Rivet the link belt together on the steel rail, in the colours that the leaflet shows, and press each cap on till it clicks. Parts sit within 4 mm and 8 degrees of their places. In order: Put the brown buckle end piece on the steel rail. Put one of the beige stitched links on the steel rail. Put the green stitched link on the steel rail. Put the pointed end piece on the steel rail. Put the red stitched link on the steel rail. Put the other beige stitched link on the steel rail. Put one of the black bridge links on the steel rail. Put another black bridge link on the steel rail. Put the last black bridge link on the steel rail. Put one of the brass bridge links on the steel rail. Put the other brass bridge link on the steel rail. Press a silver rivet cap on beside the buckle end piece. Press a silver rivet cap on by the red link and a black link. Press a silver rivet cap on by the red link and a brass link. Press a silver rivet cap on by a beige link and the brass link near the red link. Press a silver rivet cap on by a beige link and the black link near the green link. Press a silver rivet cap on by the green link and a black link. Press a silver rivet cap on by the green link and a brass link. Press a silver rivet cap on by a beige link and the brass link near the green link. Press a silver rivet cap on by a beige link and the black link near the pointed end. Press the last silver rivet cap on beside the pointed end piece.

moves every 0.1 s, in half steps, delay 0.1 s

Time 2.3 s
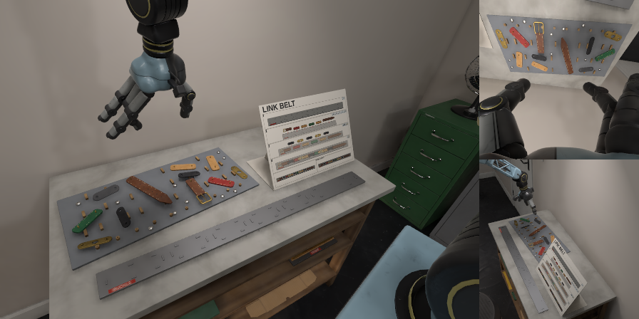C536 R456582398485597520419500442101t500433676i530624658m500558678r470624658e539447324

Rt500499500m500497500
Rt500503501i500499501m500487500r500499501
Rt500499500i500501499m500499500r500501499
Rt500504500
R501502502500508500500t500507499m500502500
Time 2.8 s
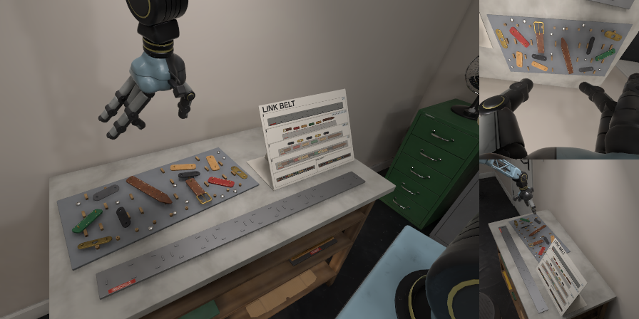C536 R456582398485597521419500442091t500438676i530623658m500552678r470623658e539447324

R502506503500520500500t500510499m500496500
R504512507497534499500t500512500m500491497
R505518508496548500500t500510498m500489492
R508526512496562500500t500511493m500488487
R510530512496570500500t500511487m500489485
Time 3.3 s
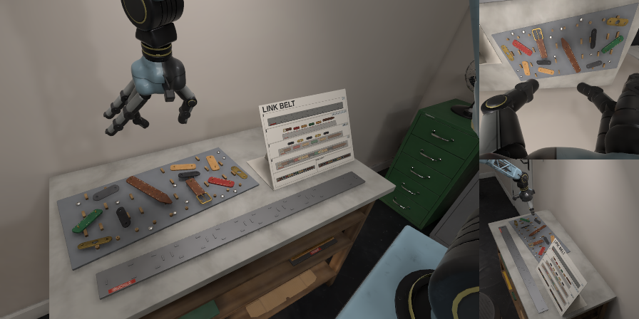C536 R458585400492597522404498473065t500452674i530623659m500541671r470623659e533448323

R510536512494572499500t500511484m500490490
R511538514496572500500t500511488m500491495
R512540516496574500500t500508492m500497498
R512540516495574503500t500505497m500497499
R512542516496572505500t500504499
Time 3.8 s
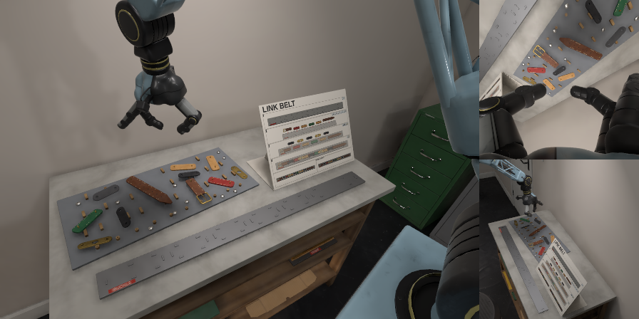C536 R461595404505598518408498538039t500468657i530623659m500530660r470623659e521455325

R514544515496572505500t500500504m500496499
R514544515496572505500t500498506i500498501m500489497r500499501
R514546515498574504500t500501500i500502498m500499500r500502498
R515548516499574506500t500502498i500503497m500502501
R514548515500572507500i500505496
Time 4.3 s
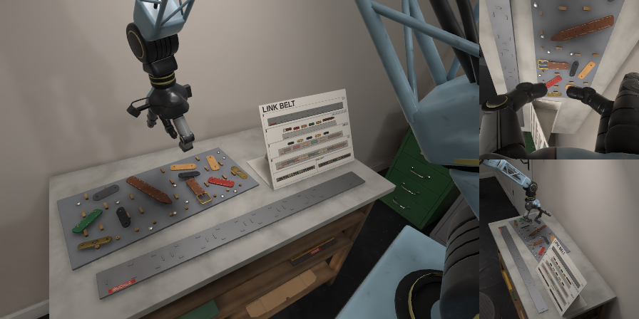C536 R465607407509599510451496587033t500469659i530621661m500525659r470623659e511463329

R517552515500572507500t500501499i500505496r500503497
R515554516500572507500
R514556515502572506500
R514556515502572506500
R515560512503572505500
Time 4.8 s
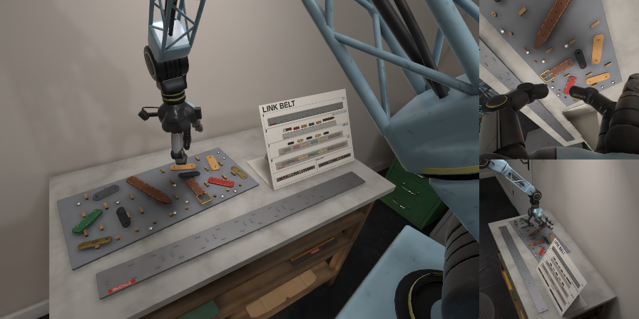C536 R469621411508600504514495599035t500470658i530623658m500528660r470622659e502472334

R514564515503572505500
R515568512505572504500
R513572513506570506500
R514574510505564504500
R510572508505556504500
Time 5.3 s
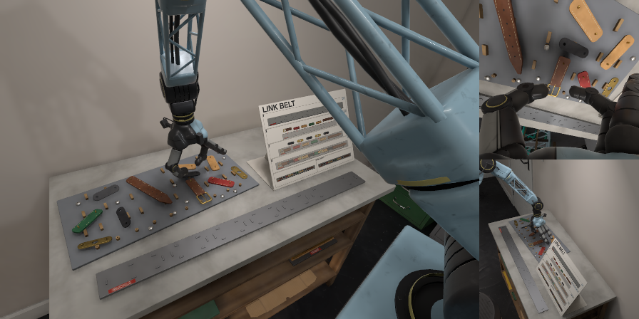C536 R472639414507600502570494571035t500470658i530623658m500528660r470622659e493484339

R506562506504538502500
R504550502
R503532501
hold
R500502500
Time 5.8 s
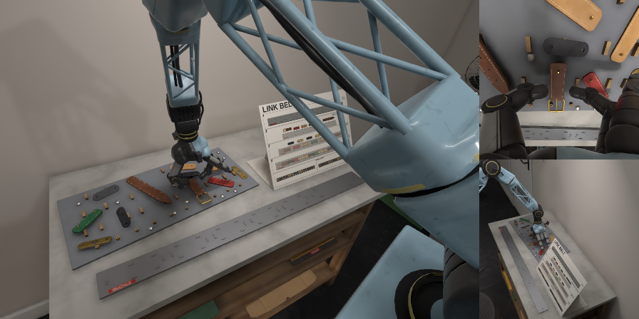C536 R473650415506600503581493558035t500470658i530623658m500528660r470622659e489492342

hold
hold
R500502500
R502504499503502501500
R502508499
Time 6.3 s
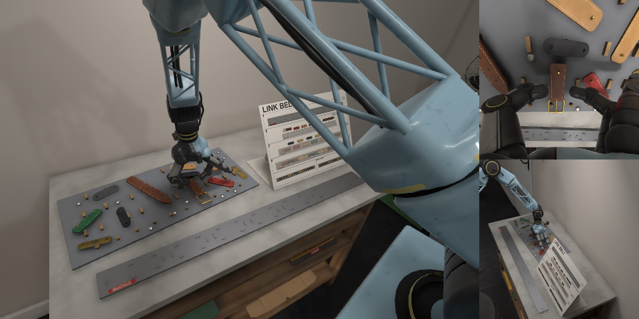C536 R473650415506600503581493558035t500470658i530623658m500528660r470622659e489492342

R503508498504500500500
R502508499
R502508499504500500500
R502508499503500501500
R502510499
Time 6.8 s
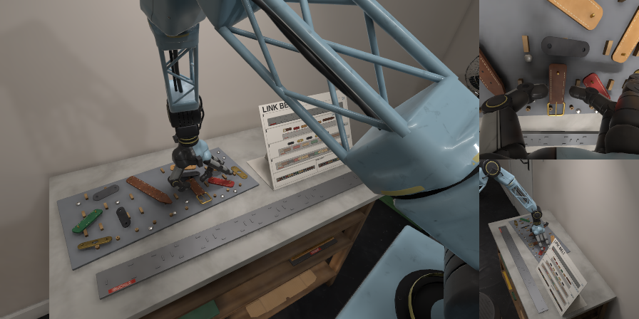C536 R474653415506600506581491557035t500470658i530623658m500528660r470622659e488492341

R501508502
R501510502
R500508500
R500508500
R500506500
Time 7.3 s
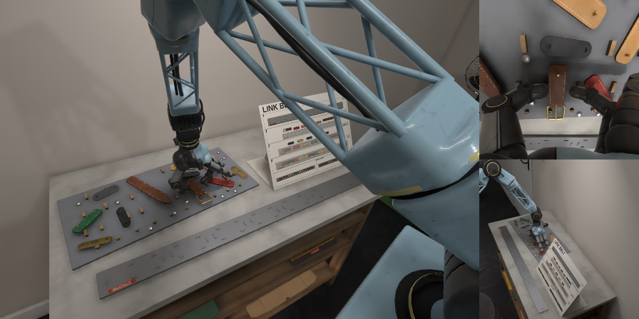C536 R474655415506600507581491557035t500470658i530623658m500528660r470622659e488494342

hold
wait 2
Rt500503500m500498500r500502498
Rt500505500m500495500
Rt500505500
Rt500504500m500495500r500503497
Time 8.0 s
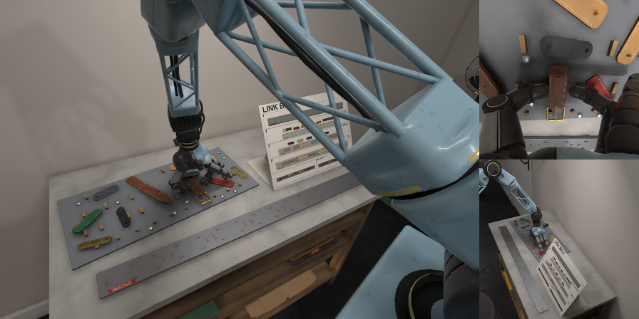C536 R474656415506600507581491557029t500472658i530623658m500525660r470621660e488494342

Rt500503500m500495500
Rt500498500i500501499m500499500
Rt500500499i500499500m500496498r500502498
Rt500501498i500497503r500499501
R500498500t500503499i500496504m500495498r500497502
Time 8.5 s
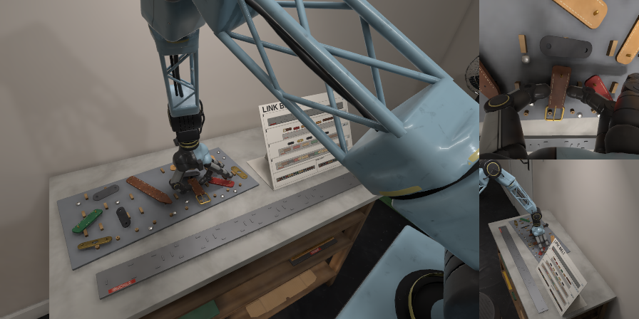C536 R474656415506600507581491557025t500473658i530620661m500522660r470620661e488494342

R500484500i500497502r500497502
R500472500t500503499i500496503m500495498r500497503
R500462500t500504499i500496503m500494498r500492505
R500464500t500505498i500498501m500493497r500492506
R500478500i500498501m500492497r500492505
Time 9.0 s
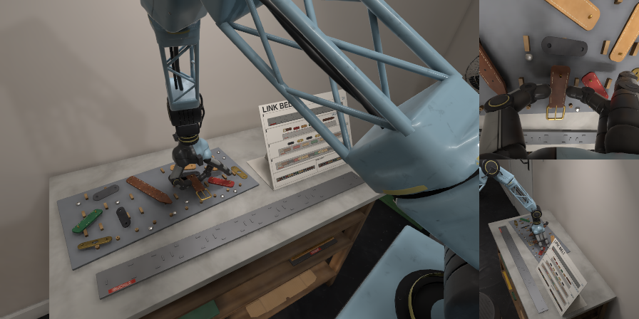C536 R474649415506600507581491558024t500474658i530611668m500522660r470612667e489490340

Rt500505498i500499501r500492505
Ri500501499r500492505
Ri500502499r500492505
R501496497500498500500m500491496r500493504
R498490494500490500500
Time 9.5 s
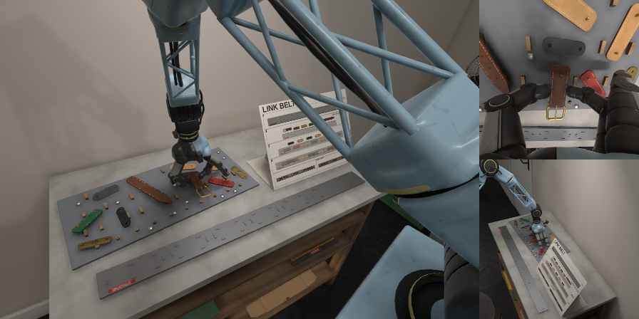C536 R474648415506600507581491558024t500474658i530606672m500522660r470601674e489489339

R497486488500478500500
R495484482500462500500
R492486477500448500500
R491486470500436500500r500498500
R489488464500430500500
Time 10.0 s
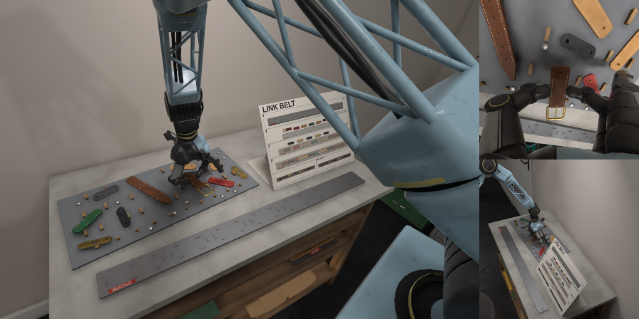C536 R472645410503600509555491583024t500474658i530607671m500522661r470598675e495482339

R489488464498428501500
R488490463498430501500r500498501
R488492463500430500500
R489494460500428500500
R489494460500428500500
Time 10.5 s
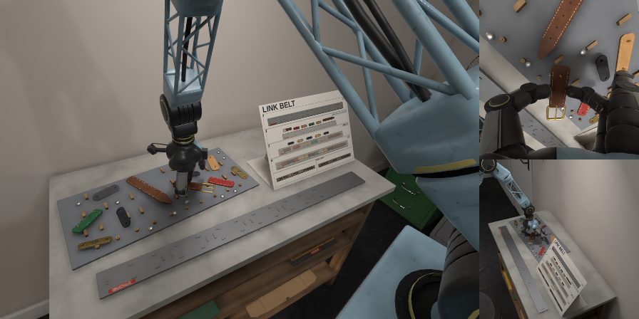C536 R469642400498600509493491599024t500474658i530607671m500522661r470595676e504475341

R490496462498428501500
R486498459497428499500
R487498461499430498500
R488498458500430500500
R488498458498428501500
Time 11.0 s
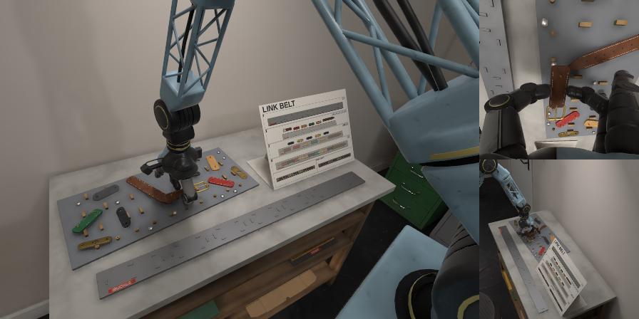C536 R465642390493600506435491575024t500474658i530607671m500522661r470595676e512472345

R488498458498428501500
R489500460498428501500
R488500458500430500500
R488502458499430498500
R488502458499428498500
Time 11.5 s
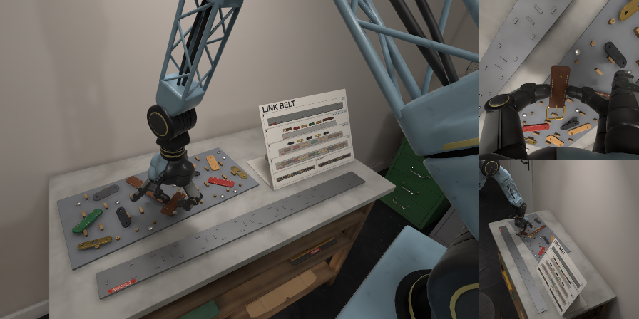C536 R462642379491600501402491520024t500474658i530607671m500522661r470595676e518472350

R488502458498428501500
R488504458498428501500
R488504458498430501500
R488506458499430498500
R489504460500428500500
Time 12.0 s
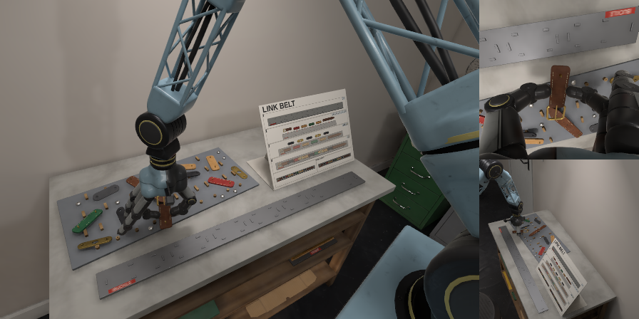C536 R459642369492600495408491463024t500474658i530607671m500522661r470595676e521474355

R489506460500428500500
R489508460498430501500
R488510458499430498500
R487508461500428500500
R488510458500428500500
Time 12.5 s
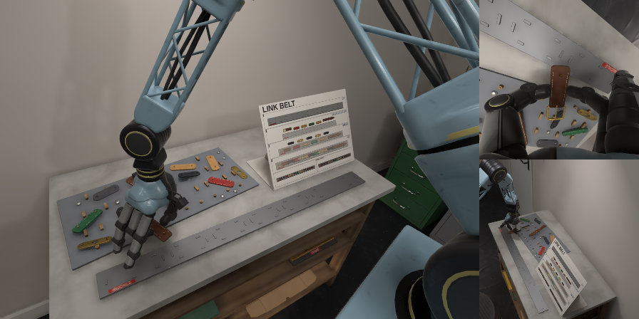C536 R456644358497600492449492415024t500474658i530607671m500522661r470594676e522478359

R489512460500430500500
R489514460500430500500
R488516463500428500500
R489518464500428500500
R489520464499432498500
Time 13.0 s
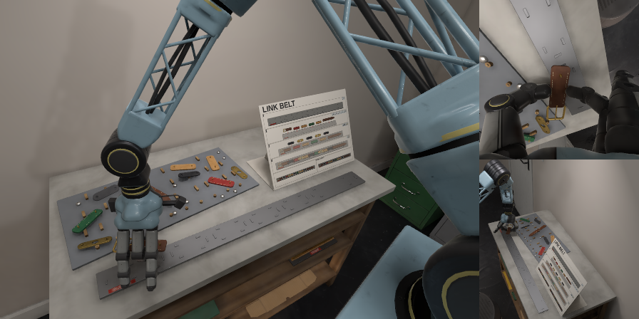C536 R452648347503600492518492402024t500474658i530607671m500522661r470594676e518486364

R492522469499440498500
R494524475500450500500
R495524482500468500500
R496522486498486501500
R498514494500496500500
